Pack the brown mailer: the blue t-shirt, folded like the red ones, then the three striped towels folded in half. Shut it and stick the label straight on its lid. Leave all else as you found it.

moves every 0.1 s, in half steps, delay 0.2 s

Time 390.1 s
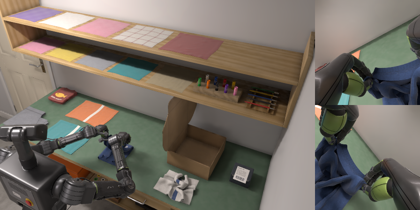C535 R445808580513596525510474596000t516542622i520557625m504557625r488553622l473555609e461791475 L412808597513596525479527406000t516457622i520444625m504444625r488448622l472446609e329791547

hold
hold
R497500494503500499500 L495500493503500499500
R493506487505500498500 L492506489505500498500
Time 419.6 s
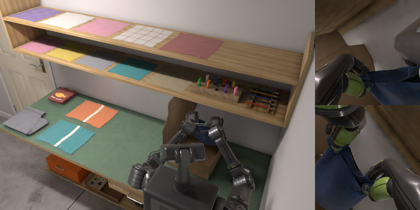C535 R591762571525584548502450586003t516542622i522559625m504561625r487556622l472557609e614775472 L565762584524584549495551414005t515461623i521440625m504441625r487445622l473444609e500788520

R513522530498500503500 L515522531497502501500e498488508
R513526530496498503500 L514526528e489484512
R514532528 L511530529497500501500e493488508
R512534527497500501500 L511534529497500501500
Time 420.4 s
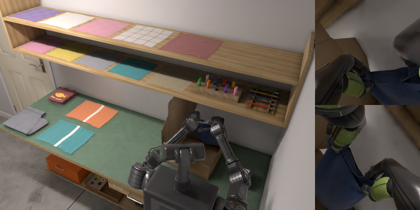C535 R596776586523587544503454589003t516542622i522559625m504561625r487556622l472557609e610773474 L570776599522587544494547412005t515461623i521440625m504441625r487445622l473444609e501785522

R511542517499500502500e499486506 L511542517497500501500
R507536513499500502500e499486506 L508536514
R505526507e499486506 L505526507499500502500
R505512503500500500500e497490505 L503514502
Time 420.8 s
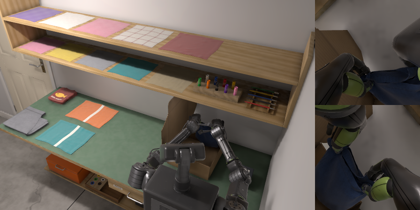C535 R599786591522588542504456590003t516542622i522559625m504561625r487556622l472557609e610770476 L572786604522588542493545411005t515461623i521440625m504441625r487445622l473444609e502786521

R504504497e498494503 L503504499
hold
R500496496500500500500
hold
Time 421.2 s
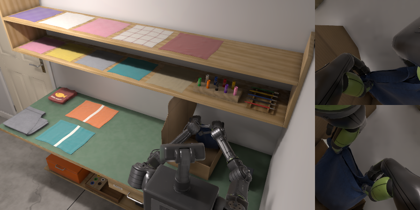C535 R600789592522588542504456590003t516542622i522559625m504561625r487556622l472557609e611768476 L573789605521588542493544411005t515461623i521440625m504441625r487445622l473444609e503786520

hold
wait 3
R499498497 L499496497e510504494
Le522512485
Le530516478
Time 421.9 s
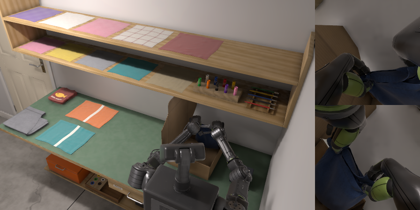C535 R600789592522588542504456590003t516542622i522559625m504561625r487556622l472557609e610768476 L573789605521588542493544411005t515461623i521440625m504441625r487445622l473444609e503787520

L499498497e534516476
Le533512477
hold
hold
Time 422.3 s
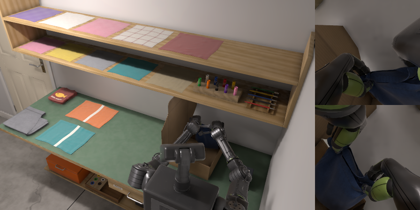C535 R599789592522588542504456590003t516542622i522559625m504561625r487556622l472557609e610768476 L573789605521588542493544411005t515461623i521440625m504441625r487445622l473444609e509791515

L497498498
hold
L499496497
hold
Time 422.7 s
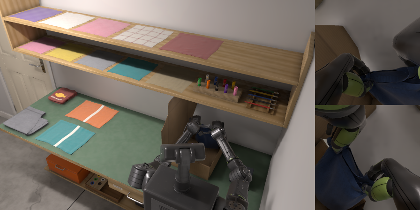C535 R599789592521588542504456590003t516542622i522559625m504561625r487556622l472557609e610768476 L573789605521588542493544411005t515461623i521440625m504441625r487445622l473444609e510791515

hold
hold
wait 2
R503502499 L501502498
R504508500 L503508502e497494505
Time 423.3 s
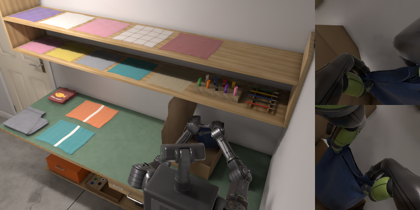C535 R599789592521588542504456590003t516542622i522559625m504561625r487556622l472557609e610768476 L573789605521588542493544411005t515461623i521440625m504441625r487445622l473444609e510791515

R507518504 L507518504e491490511
R509526505e494490506 L508526507e487490516
R507534504e497488505 L508532507e489492512
R506534501e495492504 L503536504e493500505
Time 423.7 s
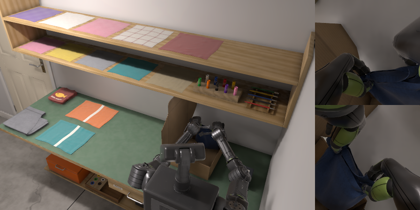C535 R601793593522588542504457590003t516542622i522559625m504561625r487556622l472557609e610768476 L574794607521588542493544411005t515461623i521440625m504441625r487445622l473444609e508790516

R501534494499500502500 L498536495497500501500
R495534484496500503500 L494536485
R491534475496500503500 L491532479497500501500
R487532470496500503500 L486532472495500502500
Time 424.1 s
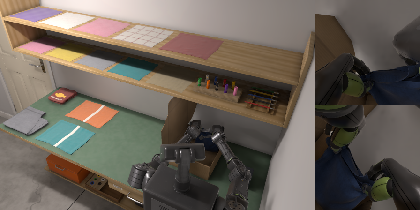C535 R601801593521589541504458591003t516542622i522559625m504561625r487556622l472557609e610769476 L574802607521589541493543410005t515461623i521440625m504441625r487445622l473444609e506792516

R484532466495500502500 L483530468495500502500e476518494
R483532465495500502500 L483530465496500503500e469514499
R483530465496500503500 L483530468496500503500e472516496
R484530466496500503500 L483528468495500502500e480518491
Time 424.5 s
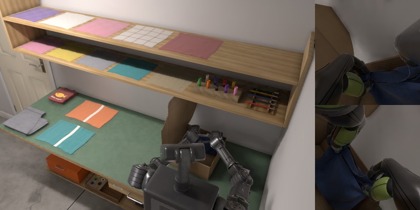C535 R598809586520591538505461592003t516542622i522559625m504561625r487556622l472557609e613775472 L571809600519590538492540409005t515461623i521440625m504441625r487445622l473444609e500796514

R486530467494500503500 L483530468494500503500e479514493
R484528471494500503500 L485528469495500504500e478510495
R484528471494500503500 L484528471494500503500
R483528468495500502500 L484526471495500502500
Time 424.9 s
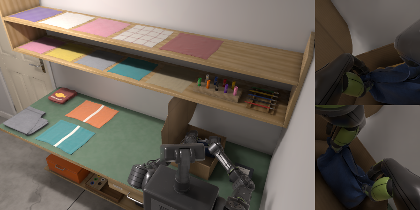C535 R595816580518592534506464593003t516542622i522559625m504561625r487556622l472557609e615780469 L567816594517592535491537407005t515461623i521440625m504441625r487445622l473444609e495800512

R483526468494500503500 L483526470494500503500
R482526467493500505500 L481526469493500505500
R483522468490500506500 L483522470490500506500
R483522468487500507500 L483522468487500507500
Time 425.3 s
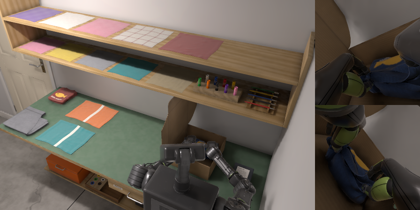C535 R591822573515594530507469595003t516542622i522559625m504561625r487556622l472557609e616784465 L564823587515594530491532406005t515461623i521440625m504441625r487445622l473444609e491804508

R484518471487500507500e503500499 L484518471487500507500
R485516473487500507500 L487516474487502507500
R490510481491500504500 L489510483491500504500
R493506487494500503500 L492504489494500503500
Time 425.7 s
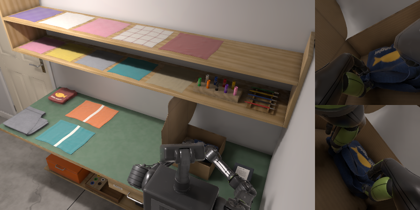C535 R587827567511597521508478597003t516542622i522559625m504561624r487556622l472557609e617785464 L560828581511597521489522403005t515461623i521440625m504441625r487445622l473444609e489805507

L497500494
hold
hold
hold
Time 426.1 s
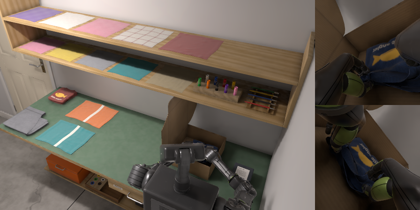C535 R586828566509598518508481598003t516542622i522559625m504561624r487556622l472557609e617785464 L559829580509598518489519403005t515461623i521440625m504441625r487445622l473444609e488806507

R498498495 L498498495
R497498494497500501500 L497498494497500501500
R497502489495500502500 L494500490494500503500
R494502485494500503500 L492502489493500505500
R494506483490500506500 L492506486491500504500
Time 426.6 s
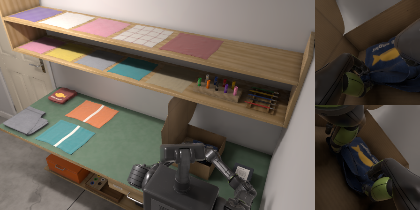C535 R586828565509598516508483598003t516542622i522559625m504561624r487556622l472557609e617785464 L558829579508598516488517402005t515461623i521440625m504441625r487445622l473444609e488806507

R494508485490500506500 L492508486491500504500
R495508488490500506500 L492510489490500506500
R496508491491500504500 L493510492491500504500
R498506495494500503500 L496506495494500503500
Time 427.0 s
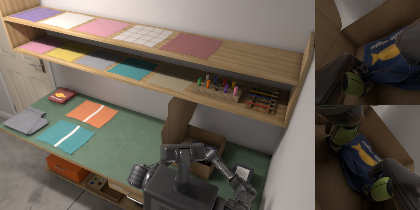C535 R584830562505599509509490599003t516542622i522559625m504561624r487556622l472557609e616786464 L557831576505599509488510401005t515461623i521440625m504441625r487445622l473444609e488805507

Rt501514495i499490497 L497504496
R500500496t500508497i499493498m500498500r500501500l500502500 Lt502489496i500507498m501503499r500498500l500498500
Rt499498500i499499499m500500501r500504500l500505500 Lt501500499i500502499m500499500r500495500l500494500
Rt499491501i499503500m500501501r500506500l500507500 Lt500507501i500498500m500497500r500492500l500494500
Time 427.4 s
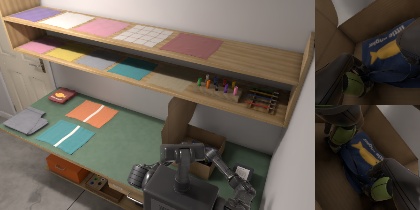C535 R584831561503600507509493599003t516542623i522559625m504561624r487556622l472558609e616786464 L556833575503600507488507401006t515461623i521440625m504441625r487445622l473444609e489805507

Rt499490501m500501500r500506500 Lt500507501i500497500l500493500
Rt499490501i500503500m500502500r501505500 Lt500506501m500497501
Rt500491501i500506500m500506500r501508500l501505500 Lt500507501i500494501m500495501r500495500l500494500
Rt500495500i500505500m500506500r501508500 Lt500506500i500496500
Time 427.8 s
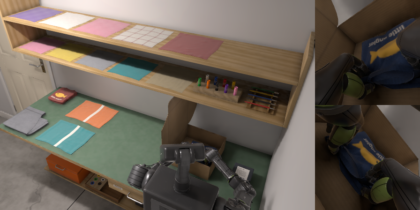C535 R584832561503600506509493599015t515532624i521562625m504562625r487562622l472564609e616786464 L556833575503600507488507401016t515469624i521438625m504438625r487437622l472436609e488805507

Rt500498500m500505500r500507500 Lt500503500i500497500m500497500
Rm500503500r500504500 Lt500500499
Rt500497500i500503500m500505500r500505500l500504500 Lt500501500i500497500m500497500r500497500l500496500
Lr500497500
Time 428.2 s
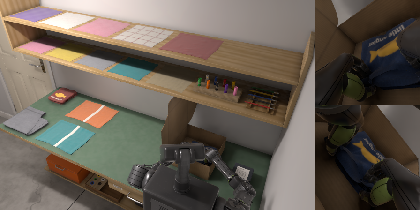C535 R584832561503600506509493599025t515527624i521566625m504568625r488570621l473568609e616786464 L556833575503600507488507401025t515474624i521434625m504434625r487433622l472432609e488805507

Lt500502500m500497500
Rr499501500
hold
Rm499500501r499499500
Rr500498500
Rr500497500
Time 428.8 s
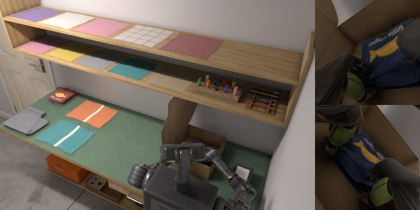C535 R584832561503600506509493599031t515524624i521569625m503571626r487572621l473572609e616786464 L556833575503600507488507401030t515476624i521431625m504431625r487430622l472428609e489805507

Rm500499500
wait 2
R498498495496500503500 L497498496496500503500
R496498491493500505500m501499500 L493496492493500505500
R492496486487500507500 L492494486487500507500
R491490483482500508500 L491490483483500509500
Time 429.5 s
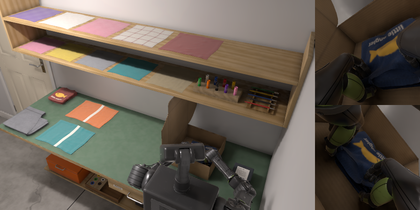C535 R584832561502600505509495599030t515524624i521569625m503570625r487570621l473572609e616785465 L556833575502600505488505401030t515476624i521431625m504431625r487430622l472428609e489805507

R493474487487500507500 L496474486486500508500
R499456493494500503500t500498500i500502500m500501500r500502500l500501500 L500456491494500503500t500502500i500498500m500498500r500498500l500498500
R503446495500500500500 L503446495501500498500
R505442496509500496500t500497500i500503500m500503500r500503500l500503500e517478503 L504442497507500495500t500503500i500497500m500497500r500497500l500497500e498486515
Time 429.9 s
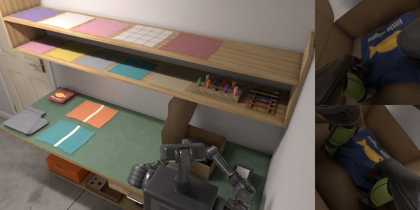C535 R582828558498600495509505599030t515524624i521569625m504569625r487570621l473572609e616782466 L554829572497600495488495401030t515476624i521431625m504431625r487430622l472428609e491802510

R506442501513500493500 L507442499512500495500
R507444504513500493500t500497500i500503500m500504500r500503500l500504500 L508444502513500493500t500503500i500497500m500497500r500496500l500497500
R510444508512500495500 L511444509513500493500t500503500
R512446511513500493500t500497500i500503500m500503500r500503500l500503500 L512444511513500493500t500503500i500497500m500497500r500497500l500497500
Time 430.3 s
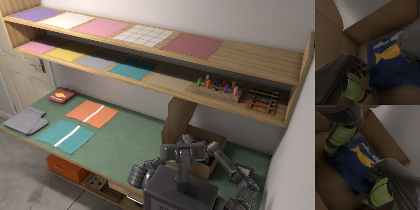C535 R583816558501600501509499600036t515521624i521572625m504572625r487573621l473575609e620778466 L555817572500600501488501401036t515478624i521428625m504428625r487427622l472425609e491800512

R511448513511500492500 L513448510512500495500
R510458510509500496500t500498500i500502500m500502500r500502500l500502500 L511456509509500496500t500502500i500498500m500498500r500499500l500498500
R509468509506500497500 L510470508506500497500
R506480506504500497500 L506482506504500497500
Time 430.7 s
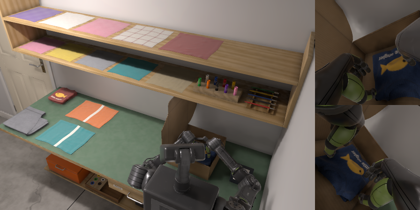C535 R585805561505599509509490599042t515518624i521575625m504575625r487576621l473578609e621775467 L558806575505599510488510401042t515481624i521425625m504424626r487424622l472422609e493797515

R502490501 L503490502
hold
hold
hold
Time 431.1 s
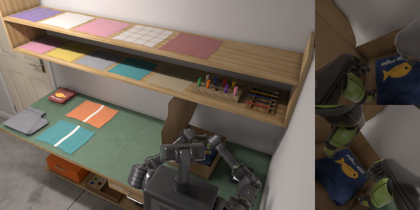C535 R587802563506599512509488599044t514518624i521576625m504577625r487577621l473579609e621774468 L559803577506599512488513401044t514482624i521424625m504424626r487424622l472421609e494796515

B497500500
B487501500
L498496495 B473502500
L495492488503500499500 B459503500
B448503500
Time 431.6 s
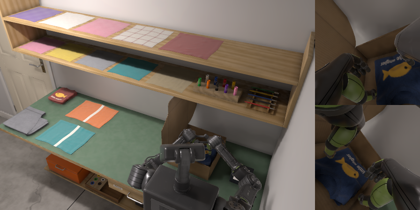C535 R586803561506599511509488599044t514518624i521576625m504577625r487577621l473579609e619774463 L558804575506599512488512401044t514482624i521424625m504424626r487424622l472421609e491796511

B442503500
B439504500
B440504500
L502502505 B445503499
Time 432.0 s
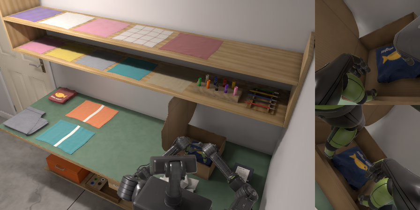C535 R573802539507599512509487599044t514518624i521576625m504577625r487577621l473579609e607774442 L546802553506599513488514402044t514482624i521424625m504424626r487424622l472421609e479796489

B454503499
B465503500
B478502500
B491500500
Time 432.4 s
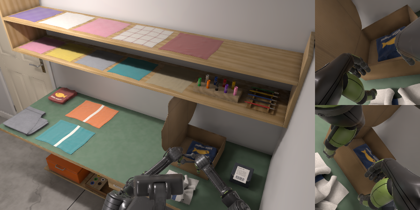C535 R562802520507599512509487599044t514518624i521576625m504577625r487577621l473579609e596774424 L534802534506599513488514402044t514482624i521424625m504424626r487424622l472421609e469796472

hold
hold
hold
hold
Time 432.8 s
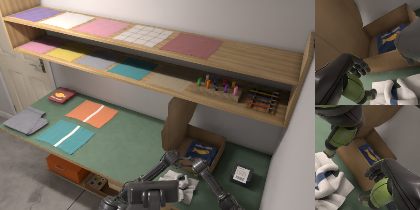C535 R560802518506599512509488599044t514518624i521576625m504577625r487577621l473579609e595774422 L533803532506599513488513402044t514482624i521424625m504424626r487424622l472421609e468796470

hold
L498496495
hold
hold
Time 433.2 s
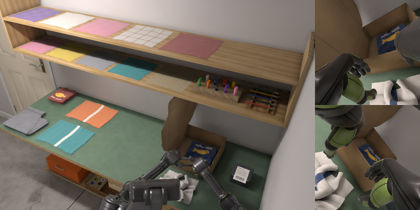C535 R560802517506599512509487599044t514518624i521576625m504577625r487577621l473579609e595774422 L533803531506599513488514402044t514482624i521424625m504424626r487424622l472421609e467796470

hold
R495498493 L493498492
R488498484 L486496483
R479498472 L473496474
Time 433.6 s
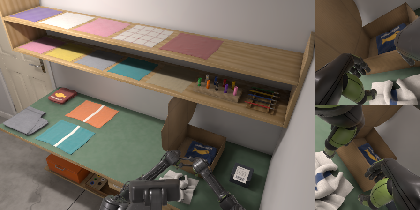C535 R560802517506599512509488599044t514518624i521576625m504577625r487577621l473579609e595774422 L533803531506599513488513402044t514482624i521424625m504424626r487424622l472421609e467796470

R469498465 L465496464
R462500458 L455500457
R457500453 L451498452
R459500454 L453498453
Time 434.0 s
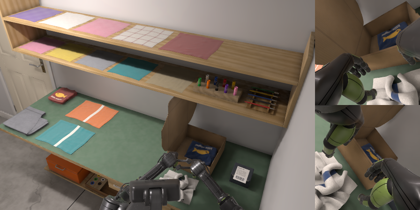C535 R555802512506599512509487599044t514518624i521576625m504577625r487577621l473579609e595777421 L527803525506599513488514402044t514482624i521424625m504424626r487424622l472421609e460800467

R465500460 L461498460
R476500473500498500500 L474498472
R486500483 L485498482
R494498490 L494498490
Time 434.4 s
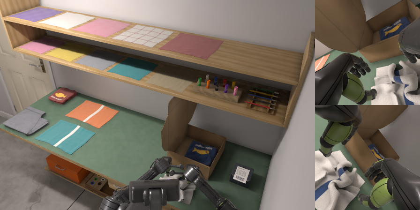C535 R546803503506599512509487599044t514518624i521576625m504577625r487577621l473579609e595780419 L518803516507599513488514402044t514482624i521424625m504424626r487424622l472421609e453804463

R498498495
hold
hold
B500501500
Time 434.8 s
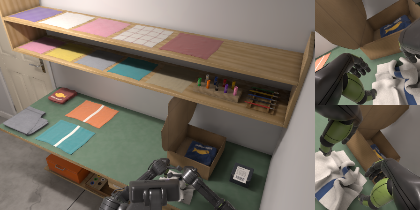C535 R545803501506599512508487599044t514518624i521576625m504577625r487577621l473579609e595780419 L516803515506599513488513402044t514482624i521424625m504424626r487424622l472421609e452804463

B500506500
B500512500
B500519500
B500525500
B500532500
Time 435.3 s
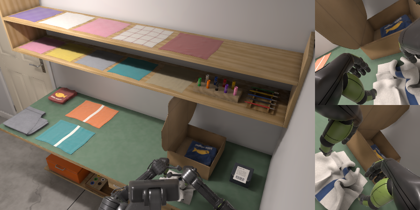C535 R543803503506599512508487599044t514518624i521576625m504577625r487577621l473579609e590780421 L514803516506599513488513402044t514482624i521424625m504424626r487424622l472421609e448804465

B500537500
B500542501
B499547501
L498498499 B499552500
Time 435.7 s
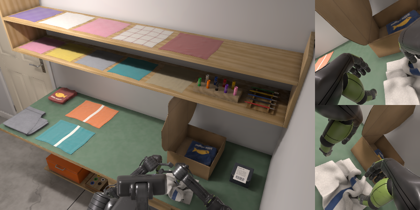C535 R530803509506599512508487599044t514518624i521576625m504577625r487577621l473579609e576780428 L501803523506599513488513402044t514482624i521424625m504424626r487424622l472421609e434804472

B500555500
B500558500
B500561501
B500562501
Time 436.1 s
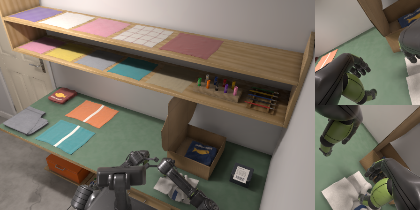C535 R509803519506599512508487599044t514518624i521576625m504577625r487577621l473579609e555780439 L480803533506599513488513402044t514482624i521424625m504424626r487424622l472421609e413804483

B500564500
B499565500
B499565500
B500565501
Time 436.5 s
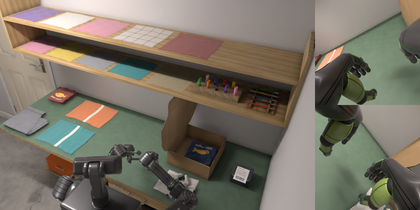C535 R484803532506599512508487599044t514518624i521576625m504577625r487577621l473579609e530780452 L455803545506599513488513402044t514482624i521424625m504424626r487424622l472421609e388804495

B500563500
B500561500
B500559500
B500556501
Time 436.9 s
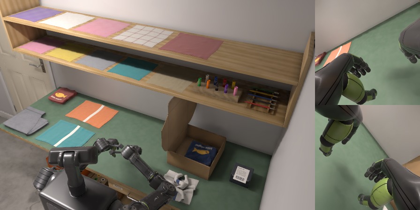C535 R459803545506599512508488599044t514518624i521576625m504577625r487577621l473579609e506780464 L430803558506599513488513402044t514482624i521424625m504424626r487424622l472421609e364804507

B500551501
B500547500
B499543500
B499538500
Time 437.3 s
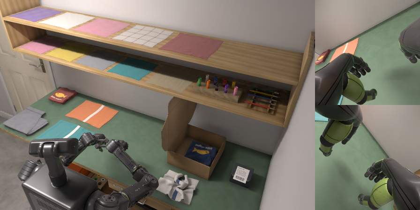C535 R438803555506599512507487599044t514518624i521576625m504577625r487577621l473579609e486780474 L409803569506599513488513402044t514482624i521424625m504424626r487424622l472421609e343804518

B500531500
B500525500
B500519500
B500513500
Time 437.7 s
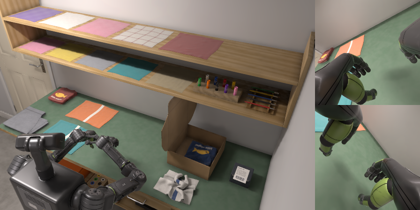C535 R424803562506599512508487599044t514518624i521576625m504577625r487577621l473579609e473780480 L395803575506599513488513402044t514482624i521424625m504424626r487424622l472421609e331804524

B500507500
B500503500
B499505498
B498509495
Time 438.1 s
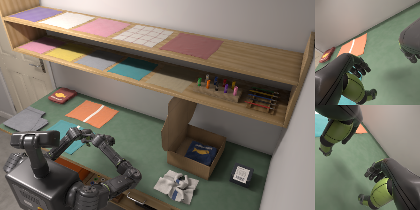C535 R420803564506599512508488599044t514518624i521576625m504577625r487577621l473579609e470780482 L391803578506599513488513402044t514482624i521424625m504424626r487424622l472421609e327804526

B497514492
B496519490
B494525487
B493529485
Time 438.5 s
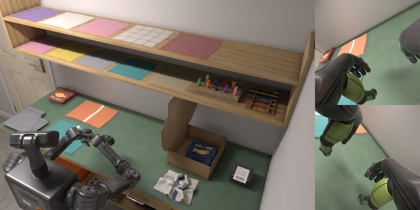C535 R418803564506599512509487599044t514518624i521576625m504577625r487577621l473579609e465780482 L389803578506599513487513402044t514482624i521424625m504424626r487424622l472421609e323804528

B493533482
B493537480
B492540478
B491544476
